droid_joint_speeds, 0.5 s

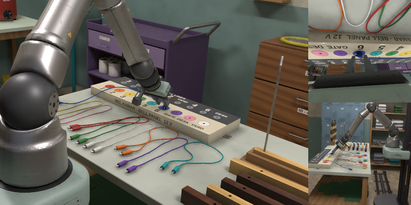R joints -31 45 -19 107 -20 -13 34, 664 164 66, 66 11 -74, -17 98 -1, 24. Torso joints 510. Camera -323 -643 573, 70 60 -37, 67 -74 6

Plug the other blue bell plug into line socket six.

[-0.09, -0.30, 0.06, 0.08, 0.05, 0.42, 0.04, 0.78, 0.000]
